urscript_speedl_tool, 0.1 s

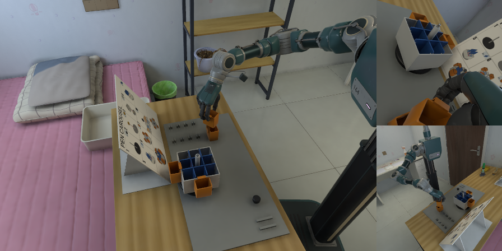R 77 733 796, 0 100 0, -60 0 -80, 41, tips 15 17 124, 23 73 125, 6 73 125, -10 41 57, -22 41 52. Base. Camera 884, -1 71 71, 100 2 0

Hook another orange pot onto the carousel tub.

speedl(in_tool([-0.041, 0.275, -0.003, 0.01, 0.02, -1.46]), a=5)
rq_move(183)
set_thumb([0.000, 0.000, 0.000])
set_index([0.000, 0.000, 0.000])
set_middle([0.000, 0.000, 0.000])
set_ring([0.000, 0.000, 0.000])
set_little([0.000, 0.000, 0.000])
set_base([0.000, 0.000, 0.00])
